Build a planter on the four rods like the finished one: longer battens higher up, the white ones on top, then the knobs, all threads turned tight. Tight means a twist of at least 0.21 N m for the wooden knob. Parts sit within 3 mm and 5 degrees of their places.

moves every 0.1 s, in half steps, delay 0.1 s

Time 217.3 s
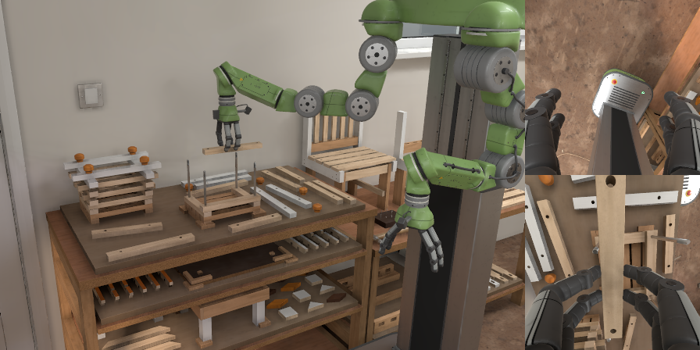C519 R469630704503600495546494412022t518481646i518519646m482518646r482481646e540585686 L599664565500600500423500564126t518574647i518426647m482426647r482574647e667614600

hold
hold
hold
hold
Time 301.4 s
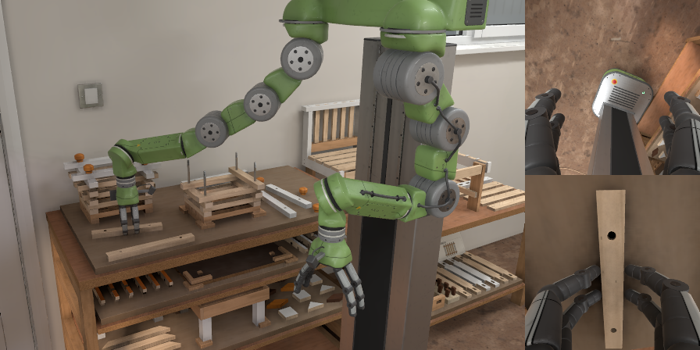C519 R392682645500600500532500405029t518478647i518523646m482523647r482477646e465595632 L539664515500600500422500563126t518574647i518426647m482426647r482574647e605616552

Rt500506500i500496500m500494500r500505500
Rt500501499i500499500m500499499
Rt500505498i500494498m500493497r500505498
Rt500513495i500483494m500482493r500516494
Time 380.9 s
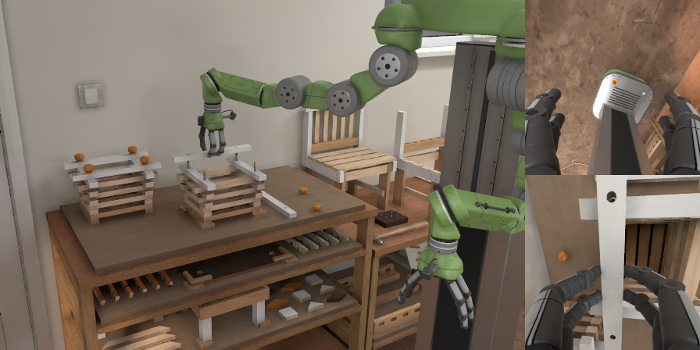C519 R455633702495599511551512415023t518481646i518520646m482520646r482480646e526572657 L600670512500600500423500564126t518574647i518426647m482426647r482574647e667621548

R504510498
R504510498
hold
hold
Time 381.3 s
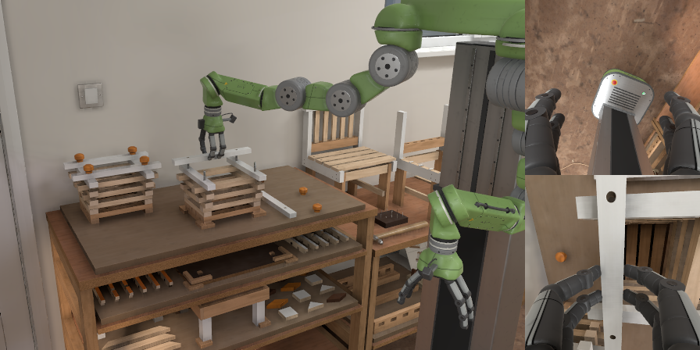C519 R455636702495599511551512415023t518481646i518520646m482520646r482480646e526573657 L600670512500600500423500564126t518574647i518426647m482426647r482574647e667621548

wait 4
R506496498
hold
hold
R504510498
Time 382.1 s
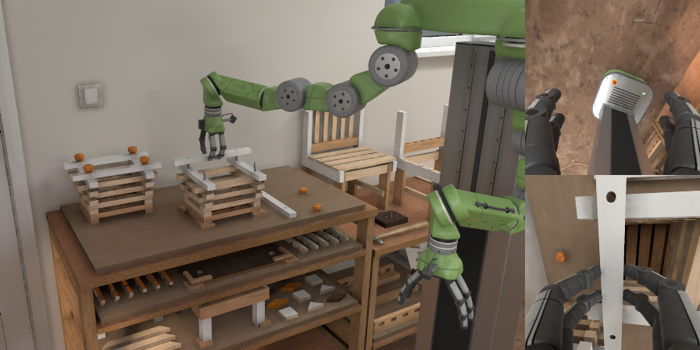C519 R455636702495599511551512415023t518481646i518520646m482519646r482480646e526574656 L600670512500600500423500564126t518574647i518426647m482426647r482574647e667621548

R504524498
R504524498
R504518498
R504510498
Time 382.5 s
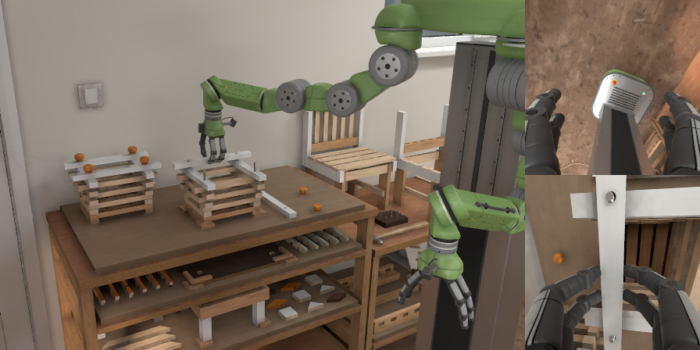C519 R456639702495599511551512415023t518481646i518520646m482519646r482480646e526575657 L600670512500600500423500564126t518574647i518426647m482426647r482574647e667621548

hold
hold
hold
Rt500504499i500493498m500494498r500506499
Rt500501500i500499500m500499500r500501500
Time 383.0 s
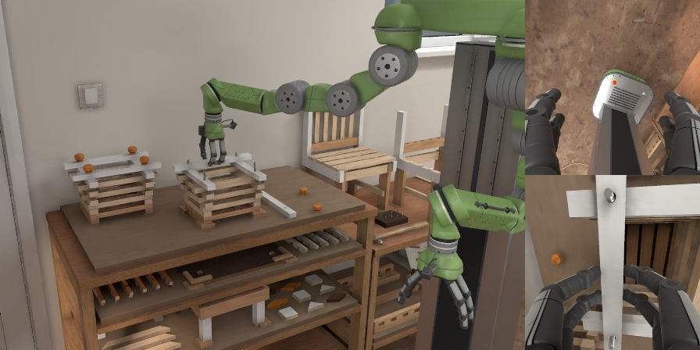C519 R456641702495599511551512415023t518481646i518520646m482519646r482480646e526575657 L600670512500600500423500564126t518574647i518426647m482426647r482574647e667621548

Rt500499500i500501500m500501500r500499500
Rt500499500i500502500m500502500r500499500
R504498498t500498500i500502500m500502500r500498500
Rt500498500i500503500m500503500r500498500
Rt500496499i500504500m500504500r500496499
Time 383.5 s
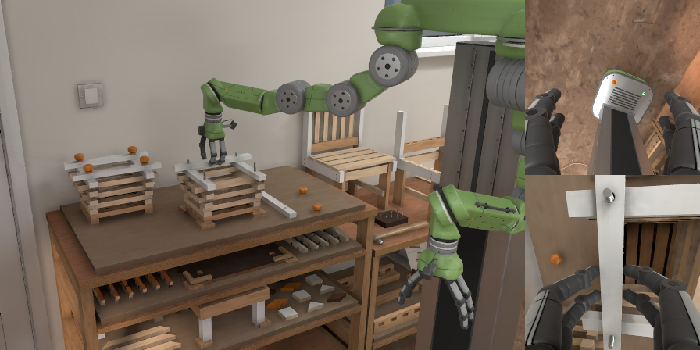C519 R456641702495599511551512415029t518478647i518522646m482521646r482477647e526576657 L600670512500600500423500564126t518574647i518426647m482426647r482574647e667621548

Ri500503500
Ri500502500m500503500r500499500
Rt500499500r500499500
R504484500i500501500r500500501
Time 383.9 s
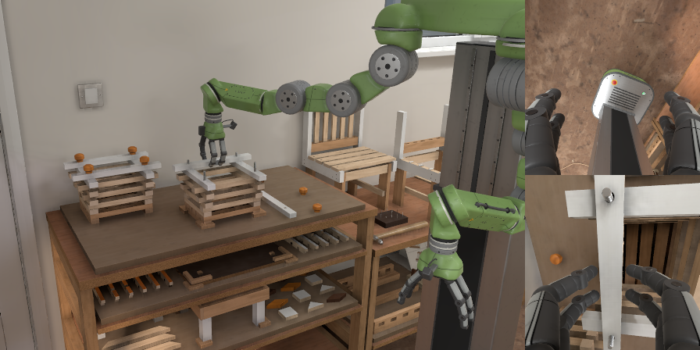C519 R456641702495599511551512415035t518474646i518525646m482525646r482474646e526576656 L600670512500600500423500564126t518574647i518426647m482426647r482574647e667621548

R506460502500502500500
R512448506498508502500
R522448509498514502500
R537462517496522502500
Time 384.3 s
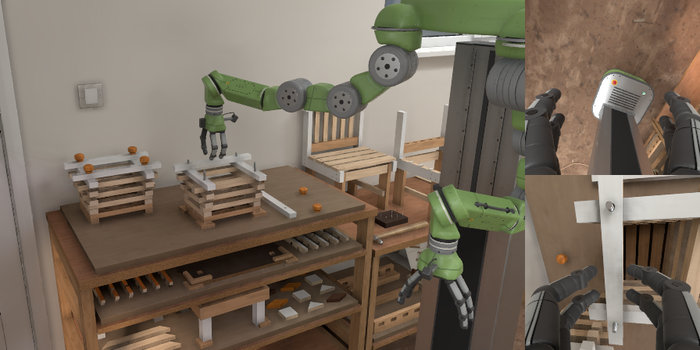C519 R456635702495599510549512414036t518474646i518526647m482526646r482474647e527574657 L600670512500600500423500564126t518574647i518426647m482426647r482574647e667621548

R545478520494532502500
R551492522494536502500
R553498522496538502500e532516509
R553500518496538502500e532516507
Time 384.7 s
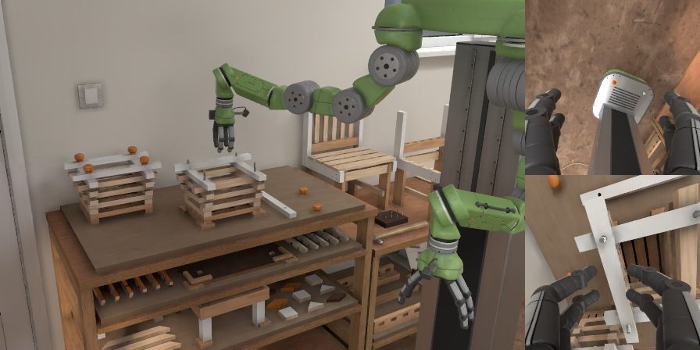C519 R466630707494600508526509404036t518474646i518526647m482526646r482474647e532576659 L600670512500600500423500564126t518574647i518426647m482426647r482574647e667621548

R551502514494538502500e530518505
R552504512494538502500e530520505 Le500502500
R552504510494538502500
R552506508494536502500
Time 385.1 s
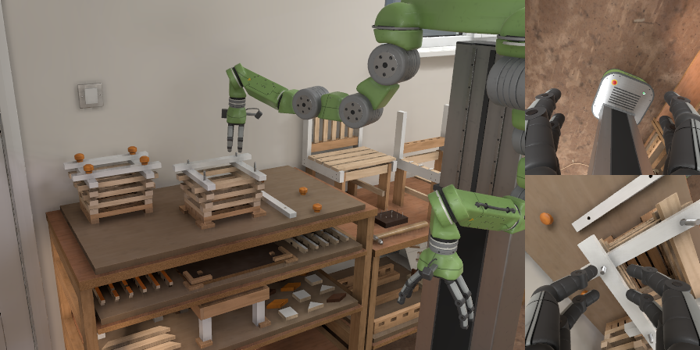C519 R476631710494600506500506400036t518474646i518526647m482526646r482474647e539580659 L600670512500600500423500564126t518574647i518426647m482426647r482574647e667621548

R550506504494536502500
R550508500494538500500
R552512498494538500500
R552516494494538500500
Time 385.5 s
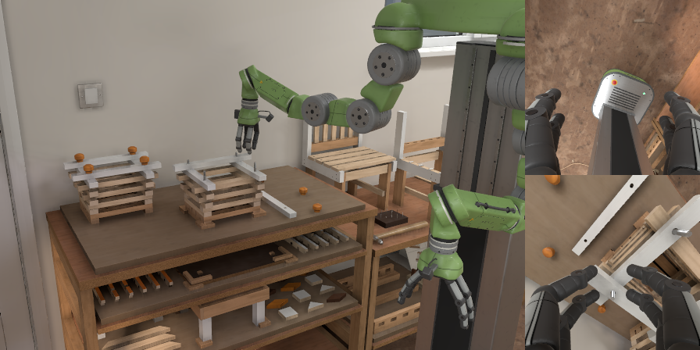C519 R488633711494600503469501405036t518474646i518526647m482526646r482474647e547586659 L600670512500600500423500564126t518574647i518426647m482426647r482574647e667621548

R550518492494538500500
R550522490494536500500
R552530486494536498500
R551534482494538498500
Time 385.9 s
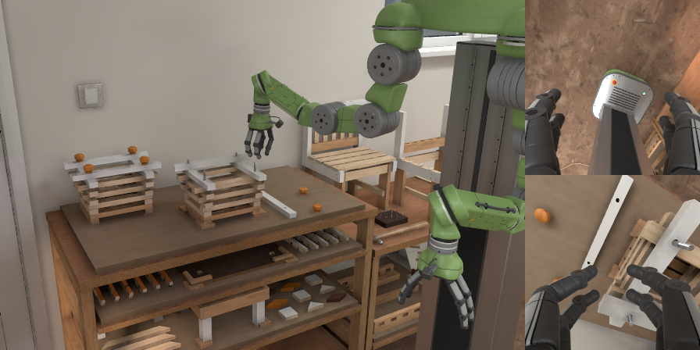C519 R498638710494600501444497417036t518474646i518526647m482526646r482474647e554592656 L600670512500600500423500564126t518574647i518426647m482426647r482574647e667621548

R551536480494538500500
R551540478494538500500
R549544474494536498500
R543556476496532498500
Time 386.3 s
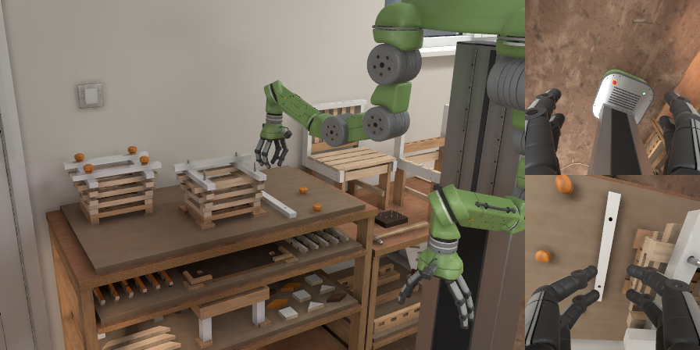C519 R509646705494600498423494437036t518474646i518526647m482526646r482474647e562600651 L600670512500600500423500564126t518574647i518426647m482426647r482574647e667621548

R535572481496526498500
R523576485498516500500
R512568492500508500500
R504546496500502500500
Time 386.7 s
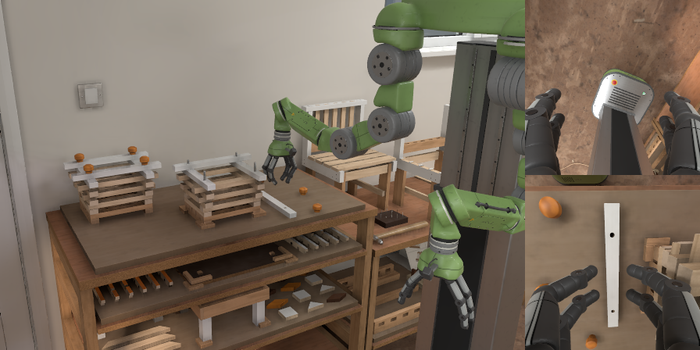C519 R516661702494600497413493451036t518474646i518526647m482526646r482474647e568609646 L600670512500600500423500564126t518574647i518426647m482426647r482574647e667621548

R500518500
R502502500
hold
hold
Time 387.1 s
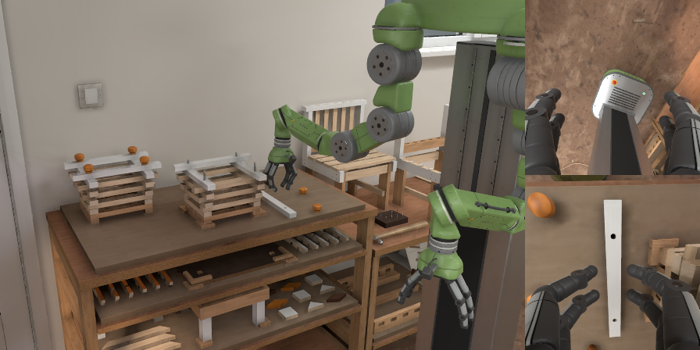C519 R516666702494600497413493451036t518474646i518526647m482526646r482474647e569611645 L600670512500600500423500564126t518574647i518426647m482426647r482574647e667621548

R494510508
R485524521
R477538533
R473548537
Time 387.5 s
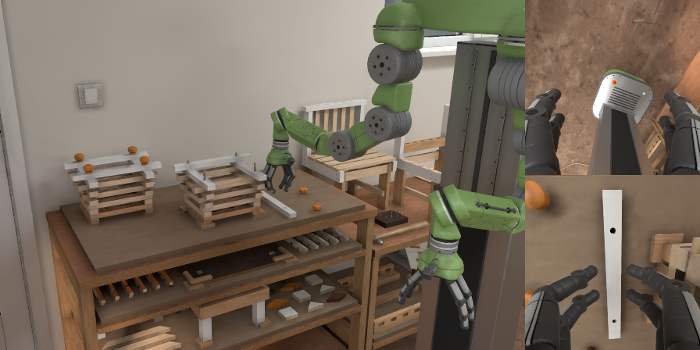C519 R514668704494600497413493451036t518474646i518526647m482526646r482474647e567611647 L600670512500600500423500564126t518574647i518426647m482426647r482574647e667621548

R481548527
R490540512
R498530504
R500522500
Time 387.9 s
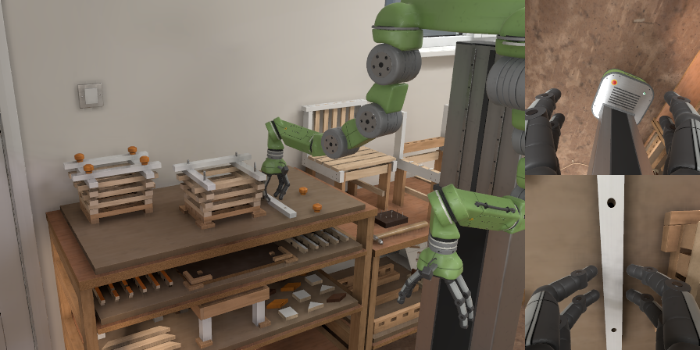C519 R510679710494600496413493451036t518474646i518526647m482526646r482474647e563610653 L600670512500600500423500564126t518574647i518426647m482426647r482574647e667621548

R502512498
hold
hold
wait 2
R500498500
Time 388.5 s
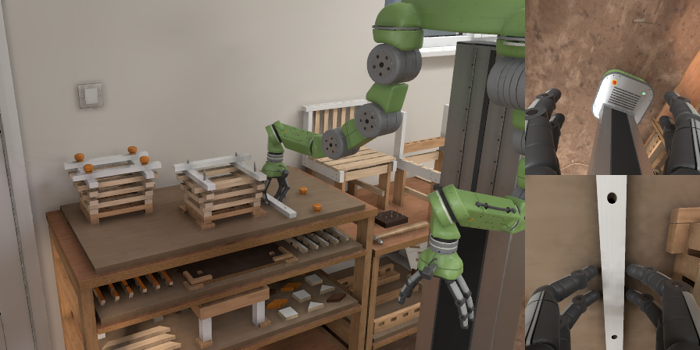C519 R510682710494600497413493451036t518474646i518526647m482526646r482474647e563611653 L600670512500600500423500564126t518574647i518426647m482426647r482574647e667621548

hold
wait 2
Rt500504500i500495500m500496500r500505500
hold
Rt500504500m500496500r500505500
